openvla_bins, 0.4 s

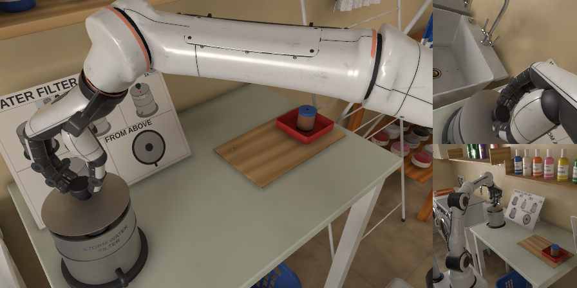R -236 65 592, 2 79 62, -96 -16 22, 31, tips 21 40 176, 34 91 178, 9 92 177, -14 60 79, -31 60 72. Camera 630, -1 -79 -62

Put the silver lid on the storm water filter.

129 134 133 128 128 128 31 128 128 128 128 128 128 128 128 128 128 128 128 128 128 128
